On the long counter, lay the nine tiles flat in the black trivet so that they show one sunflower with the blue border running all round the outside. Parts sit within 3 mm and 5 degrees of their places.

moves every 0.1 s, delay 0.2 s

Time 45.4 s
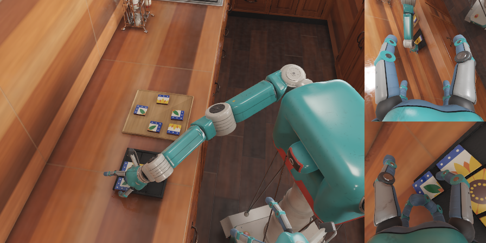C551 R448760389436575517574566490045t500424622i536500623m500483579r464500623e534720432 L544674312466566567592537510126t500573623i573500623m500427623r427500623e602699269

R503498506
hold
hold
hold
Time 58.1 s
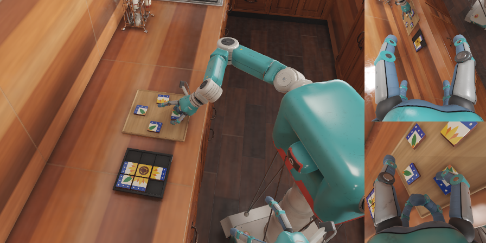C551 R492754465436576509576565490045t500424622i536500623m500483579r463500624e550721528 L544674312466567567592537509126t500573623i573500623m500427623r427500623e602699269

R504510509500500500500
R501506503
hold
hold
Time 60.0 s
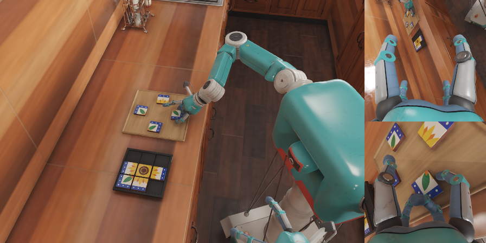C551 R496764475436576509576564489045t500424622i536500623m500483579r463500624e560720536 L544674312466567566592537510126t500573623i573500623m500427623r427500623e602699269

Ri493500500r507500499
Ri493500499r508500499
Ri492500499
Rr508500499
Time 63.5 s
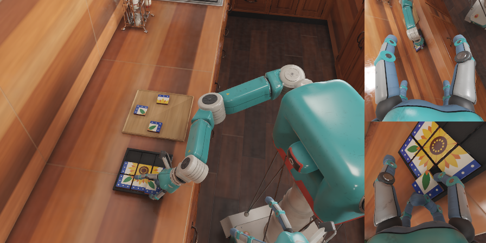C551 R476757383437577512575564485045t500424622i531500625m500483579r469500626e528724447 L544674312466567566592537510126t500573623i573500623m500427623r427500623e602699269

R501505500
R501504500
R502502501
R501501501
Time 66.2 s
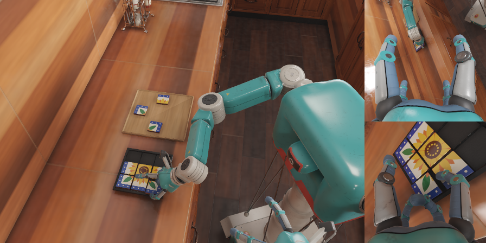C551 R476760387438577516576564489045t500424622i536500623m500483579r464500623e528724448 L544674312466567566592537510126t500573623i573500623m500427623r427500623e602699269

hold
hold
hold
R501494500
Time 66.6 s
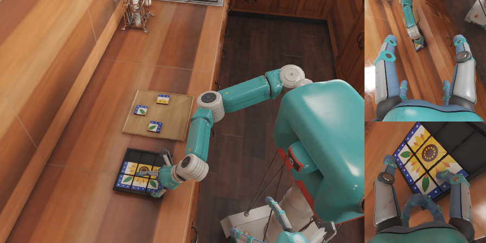C551 R476759389438577517576564489045t500424622i536500623m500483579r464500623e527725450 L544674312466567566592537510126t500573623i573500623m500427623r427500623e602699269

R500490502
R498485510
R497483520
R494485535
R491490546499501501500
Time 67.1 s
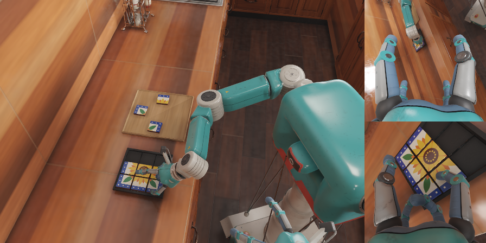C551 R476756390438577517576564489045t500424622i536500623m500483579r464500623e527723452 L544674312466567567592537510126t500573623i573500623m500427623r427500623e602699269

R490494551
R490496552
R490497551499500500500
R490497551
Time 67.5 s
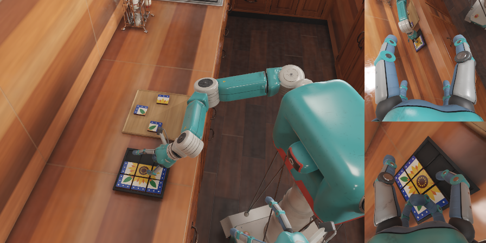C551 R472752409437576516575565488045t500424622i536500623m500483579r464500623e524722469 L544674312466567567592537510126t500573623i573500623m500427623r427500623e602699269

R490499552499500501500
R490499552
R490500551
R490501551499501500500
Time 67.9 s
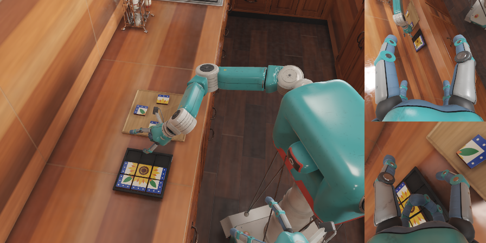C551 R467751431437576515575565487045t500424622i536500623m500483579r464500623e527723490 L544674312466567567592537510126t500573623i573500623m500427623r427500623e602699269

R490502551
R490502551499500501500
R490503552499500501500
R490505550
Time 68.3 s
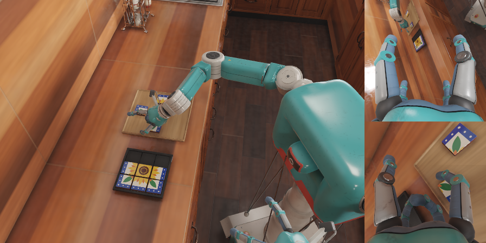C551 R462753454437576515575565485045t500424622i536500623m500483579r464500623e534721508 L544674312466567567592537510126t500573623i573500623m500427623r427500623e602699269

R491508545499501501500
R493510537
R496511523
R498510511
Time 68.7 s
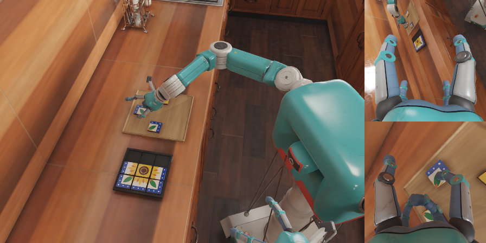C551 R458755473436576514574565485045t500424622i536500623m500483579r464500623e542720520 L544674312466567567592537510126t500573623i573500623m500427623r427500623e602699269

R500506504
hold
hold
hold
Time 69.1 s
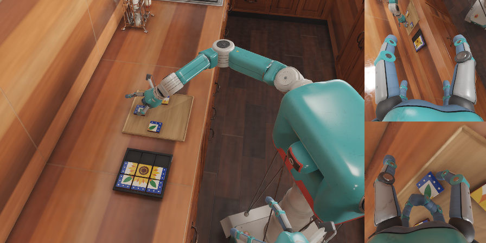C551 R456760482436575514574566484045t500424622i536500623m500483579r464500623e545720523 L544674312466567566592537510126t500573623i573500623m500427623r427500623e602699269

R500499500
hold
hold
hold
R501503500500499500500
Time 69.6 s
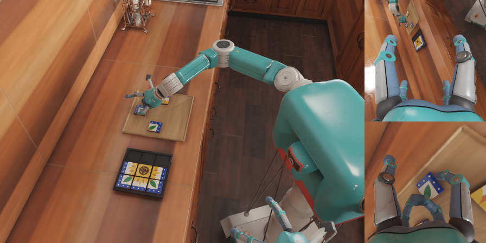C551 R456760482436575514574566484045t500424622i536500623m500483579r464500623e545721523 L544674312466567566592537510126t500573623i573500623m500427623r427500623e602699269

R500507499
R500508500
R500506500
R501503500
R501501500
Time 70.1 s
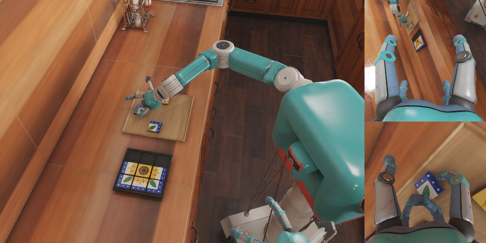C551 R456763482436575513574566485045t500424622i536500623m500483579r464500623e545722523 L544674312466567566592537510126t500573623i573500623m500427623r427500623e602699269

hold
hold
hold
Ri495500501r504500501
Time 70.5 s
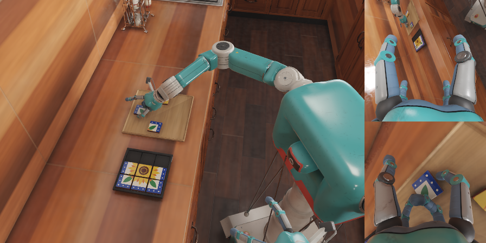C551 R456765482436575513574566484045t500424622i536500623m500483579r464500623e545722523 L544674312466567566592537510126t500573623i573500623m500427623r427500623e602699269

hold
Ri495500501r504500501
Ri494500500r506500500
Ri493500500r506500500
Ri493500499r506500500
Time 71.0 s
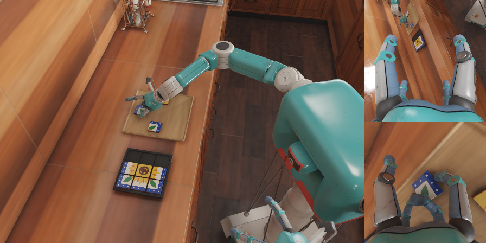C551 R456765482436575513574566484045t500424622i532500624m500483579r467500624e545722523 L544674312466567566592537510126t500573623i573500623m500427623r427500623e602699269

Ri492500499r506500500
Rr507500499
Ri493500499
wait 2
R501489497
R501480491
R500475476
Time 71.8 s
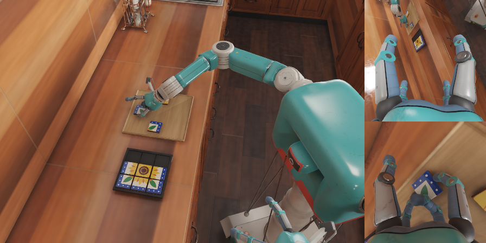C551 R456764482436575513574566484045t500424622i530500625m500483579r468500625e545722523 L544674312466567566592537510126t500573623i573500623m500427623r427500623e602699269

R500477461
R499481452500499500500
R500487449
R500491447
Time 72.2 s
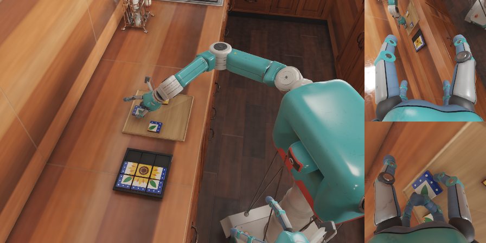C551 R456756472436575513574566484045t500424622i530500625m500483579r468500625e540721517 L544674312466567566592537510126t500573623i573500623m500427623r427500623e602699269

R500493446
R500496446
R500499448499499500500
R500503452
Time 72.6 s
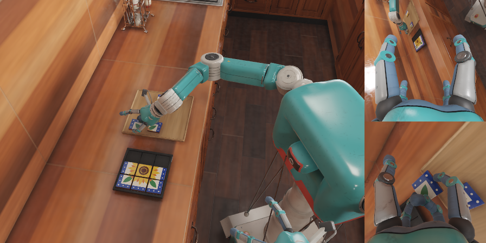C551 R455752448436576513574566485045t500424622i530500625m500483579r468500625e530722501 L544674312466567566592537510126t500573623i573500623m500427623r427500623e602699269

R500507460
R500509475
R501509489
R501506497
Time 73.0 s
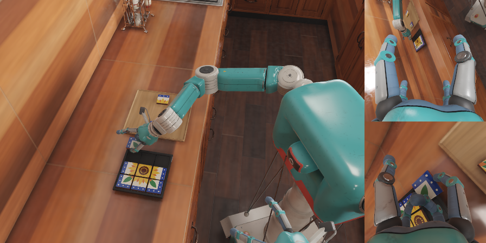C551 R455754427436576512574565485045t500424622i530500625m500483579r468500625e525723483 L544674312466567566592537510126t500573623i573500623m500427623r427500623e602699269

hold
R501499500
hold
hold
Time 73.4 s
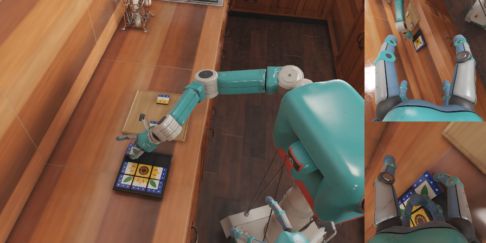C551 R455757424436576512574565485045t500424622i530500625m500483579r468500625e525724481 L544674312466567566592537510126t500573623i573500623m500427623r427500623e602699269

hold
hold
R501500499
R500502499500499500500
R500503499
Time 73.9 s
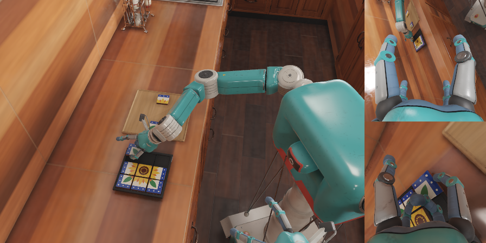C551 R455757424436576511574565485045t500424622i530500625m500483579r468500625e525725481 L544674312466567566592537510126t500573623i573500623m500427623r427500623e602699269

R501503500
R502503500
R501503500
R501503500
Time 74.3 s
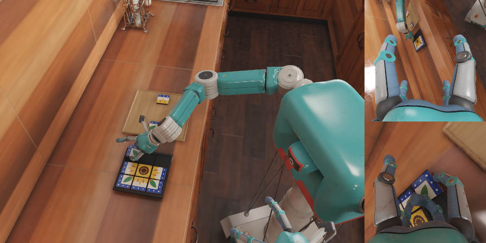C551 R455759424436576511574565486045t500424622i530500625m500483579r468500625e525725480 L544674312466567566592537510126t500573623i573500623m500427623r427500623e602699269

hold
hold
hold
Ri507500500r494500500
Rr493500500
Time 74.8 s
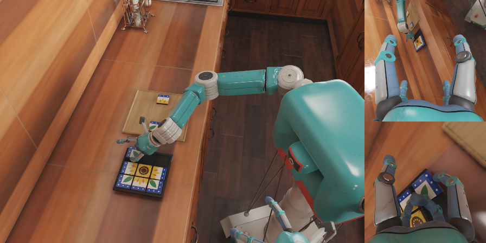C551 R455760423436576511574565486045t500424622i530500625m500483579r468500625e526726480 L544674312466567566592537510126t500573623i573500623m500427623r427500623e602699269

Rr493500500
R501499501i504500499r497500499
Ri501500499r500500499
hold
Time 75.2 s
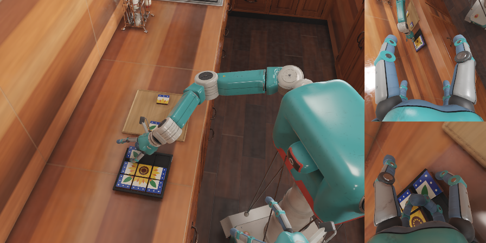C551 R455760424436576511574565486045t500424622i536500625m500483579r462500625e526726480 L544674312466567566592537510126t500573623i573500623m500427623r427500623e602699269

Ri500500499r501500499
Ri500500499r501500499
Ri500500499
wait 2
R500497500497500501500
R499496499494500502500
R499497495495500501500
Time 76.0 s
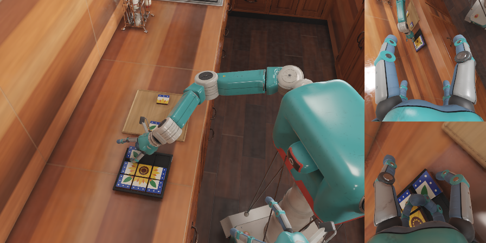C551 R455761424436576511574565486045t500424622i536500624m500483579r464500624e526726481 L544674312466567566592537510126t500573623i573500623m500427623r427500623e602699269

R499497491
R499498489
R499498490
R500498494
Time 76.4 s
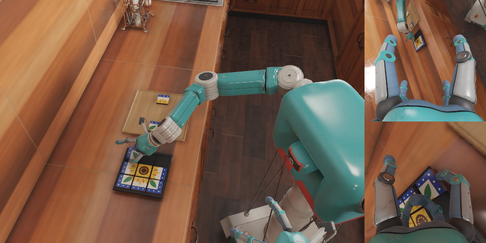C551 R454760421435575506574565482045t500424622i537500624m500483579r464500624e526727480 L544674312466567566592537510126t500573623i573500623m500427623r427500623e602699269

R501498497
hold
hold
hold
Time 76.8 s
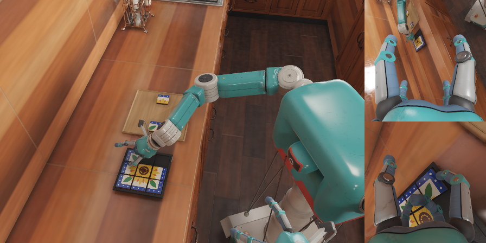C551 R453760418435575506574565482045t500424622i537500624m500483579r464500624e525727477 L544674312466567566592537510126t500573623i573500623m500427623r427500623e602699269

R501494501
R501489503
R504484510
R507483519
R512486533501499500500
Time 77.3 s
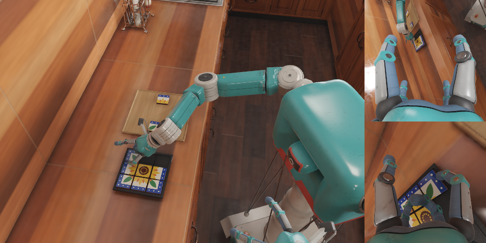C551 R454757419435575506574565482045t500424622i537500624m500483579r464500624e525726478 L544674312466567567592537510126t500573623i573500623m500427623r427500623e602699269

R516490545
R517494550501499499500
R517495550
R517497550501499500500
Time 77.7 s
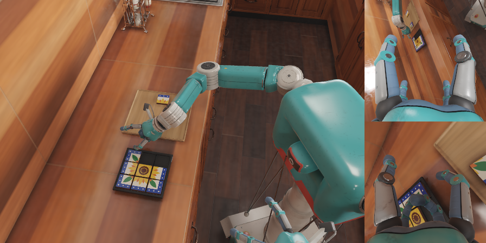C551 R459752435434575506574566483045t500424622i537500624m500483579r464500624e528724492 L544674312466567567592537510126t500573623i573500623m500427623r427500623e602699269

R517498549502499500500
R517499550
R517500550501500499500
R518502550501500499500
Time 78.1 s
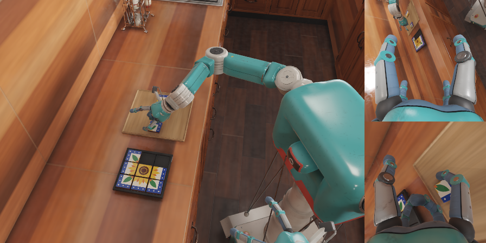C551 R466752457435575507574566486045t500424622i537500624m500483579r464500624e537721513 L544674312466567567592537509126t500573623i573500623m500427623r427500623e602699269

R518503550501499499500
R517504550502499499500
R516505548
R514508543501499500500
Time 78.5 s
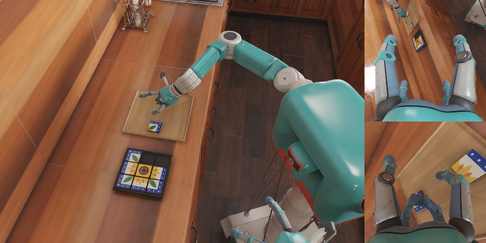C551 R473753479435576508575565487045t500424622i537500624m500483579r464500624e551715530 L544674312466567567592537509126t500573623i573500623m500427623r427500623e602699269

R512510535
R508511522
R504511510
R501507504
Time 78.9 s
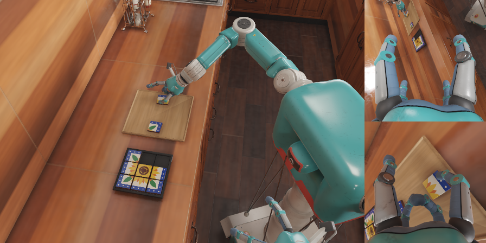C551 R479757496435576508575565489045t500424622i537500624m500483579r464500624e566705540 L544674312466567567592537509126t500573623i573500623m500427623r427500623e602699269

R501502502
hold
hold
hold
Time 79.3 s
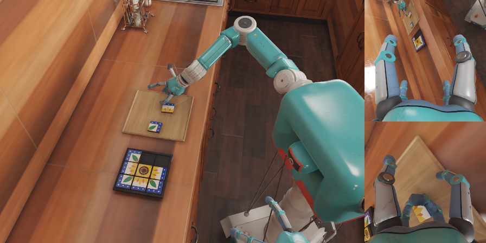C551 R480760498436576508575565489045t500424622i537500624m500483579r464500624e567704541 L544674312466567566592537510126t500573623i573500623m500427623r427500623e602699269

R503494493
R507490486
R512492477
R514498472
R511504478500499500500
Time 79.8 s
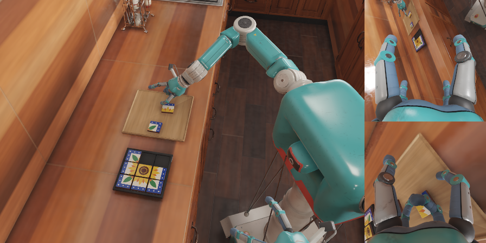C551 R481759495436576508575565489045t500424622i537500624m500483579r464500624e567704540 L544674312466567566592537510126t500573623i573500623m500427623r427500623e602699269

R506506488
R503504495
hold
R501499500
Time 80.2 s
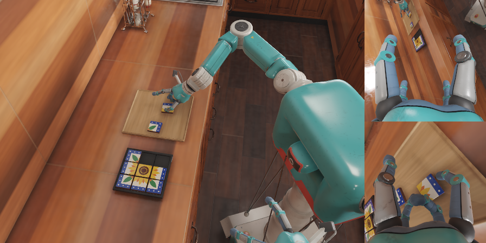C551 R485760486435576508575565490045t500424622i537500624m500483579r464500624e563708539 L544674312466567566592537510126t500573623i573500623m500427623r427500623e602699269

R501499500
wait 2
R501503500
R502507499501500500500
R501508500
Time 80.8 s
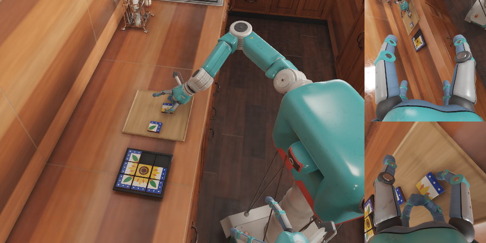C551 R485760485435576508575565490045t500424622i537500624m500483579r464500624e563709539 L544674312466567566592537510126t500573623i573500623m500427623r427500623e602699269

R501506500
R501503500
R501501500
hold
